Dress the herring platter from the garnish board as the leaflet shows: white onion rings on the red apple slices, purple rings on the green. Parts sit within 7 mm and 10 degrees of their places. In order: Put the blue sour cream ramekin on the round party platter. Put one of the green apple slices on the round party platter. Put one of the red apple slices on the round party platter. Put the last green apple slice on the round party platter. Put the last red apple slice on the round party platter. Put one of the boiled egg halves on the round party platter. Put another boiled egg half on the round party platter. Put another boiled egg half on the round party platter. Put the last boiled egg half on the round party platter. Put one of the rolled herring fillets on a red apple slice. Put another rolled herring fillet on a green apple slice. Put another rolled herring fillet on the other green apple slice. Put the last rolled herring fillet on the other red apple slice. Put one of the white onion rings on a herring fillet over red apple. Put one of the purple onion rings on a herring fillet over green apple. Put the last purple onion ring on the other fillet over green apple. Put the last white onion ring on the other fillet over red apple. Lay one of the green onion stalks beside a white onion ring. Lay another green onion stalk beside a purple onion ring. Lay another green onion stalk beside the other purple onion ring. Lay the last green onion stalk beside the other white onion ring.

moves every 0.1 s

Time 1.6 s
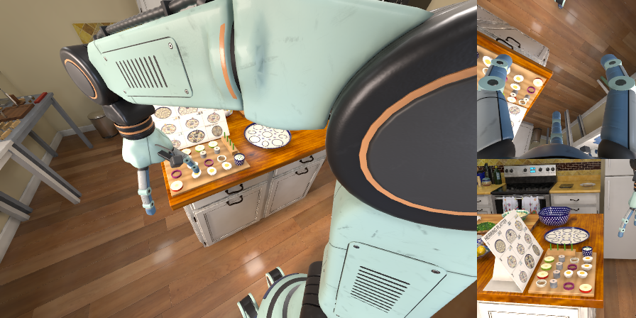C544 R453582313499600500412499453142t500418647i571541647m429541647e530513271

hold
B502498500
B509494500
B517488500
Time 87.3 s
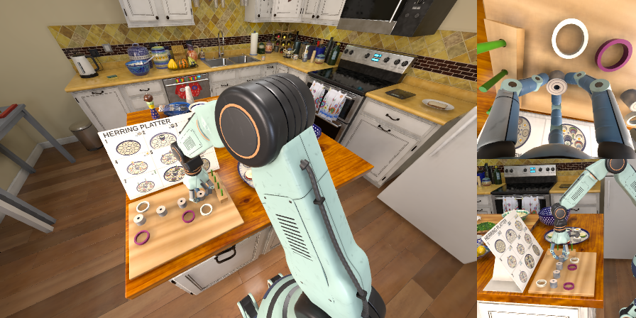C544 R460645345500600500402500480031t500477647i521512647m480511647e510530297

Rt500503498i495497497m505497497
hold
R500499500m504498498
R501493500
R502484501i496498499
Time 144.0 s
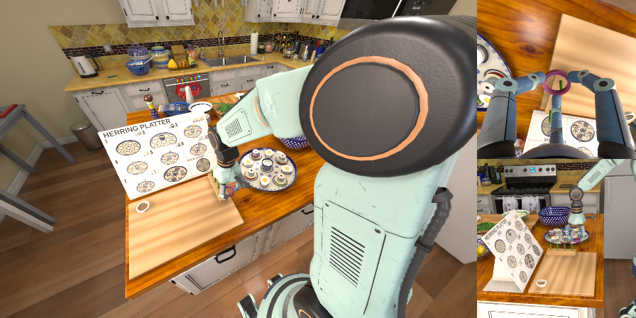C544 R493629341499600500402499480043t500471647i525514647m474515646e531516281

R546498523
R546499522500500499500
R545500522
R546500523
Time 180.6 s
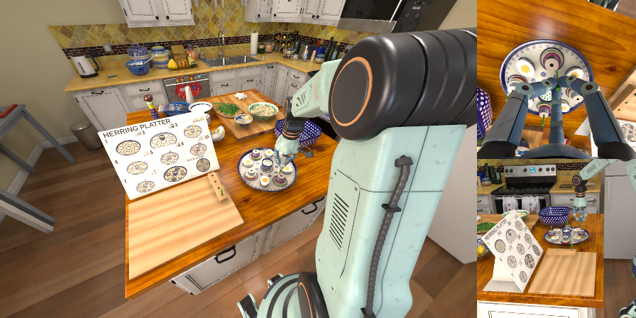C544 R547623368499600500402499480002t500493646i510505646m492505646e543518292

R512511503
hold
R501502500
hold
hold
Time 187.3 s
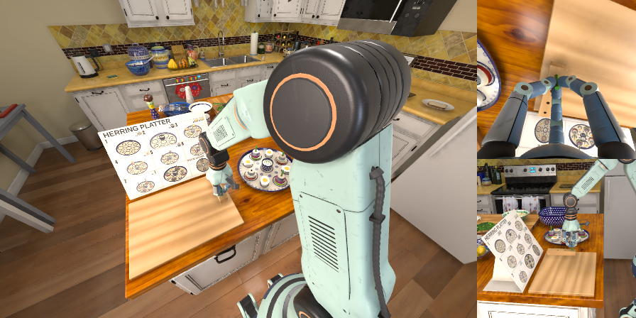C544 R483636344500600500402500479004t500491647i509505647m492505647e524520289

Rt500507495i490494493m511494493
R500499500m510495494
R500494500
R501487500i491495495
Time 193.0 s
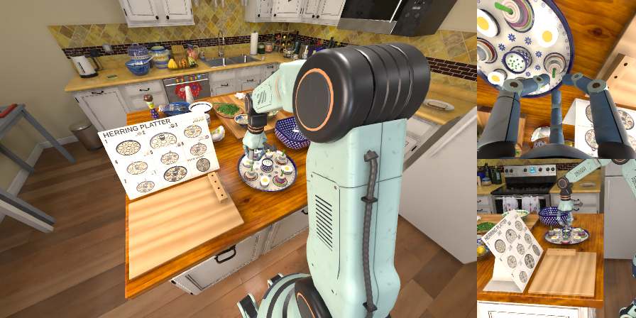C544 R517619373500600501402500479029t500476646i519511646m481511647e534522297

R508459471
R508462466499501500500
R508469466
R507477469
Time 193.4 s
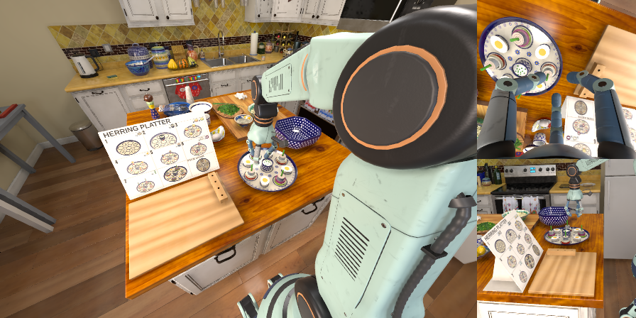C544 R521604359500600501402500480040t500472646i524514646m476514647e538514280

R505488477
R503499485
R502503493
R501502498
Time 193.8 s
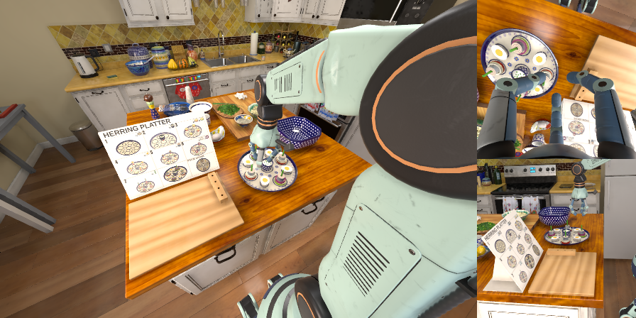C544 R522603353500600500402500480040t500472646i524514646m476514647e540512272

hold
hold
hold
hold
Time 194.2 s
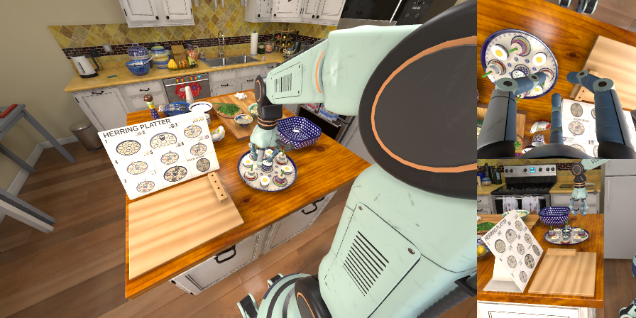C544 R522603353500600500402500480040t500472646i524514646m476514647e540512273

hold
hold
hold
hold
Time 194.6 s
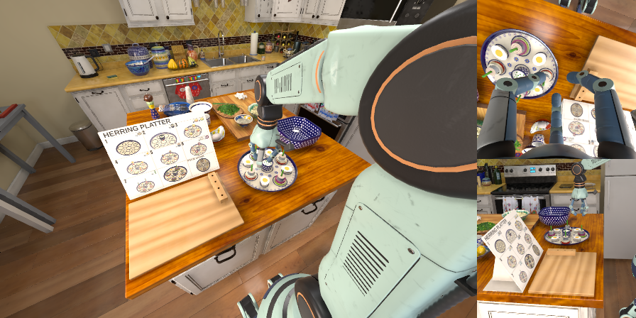C544 R522603353500600500402500480040t500472646i524514646m476514647e540512273

done
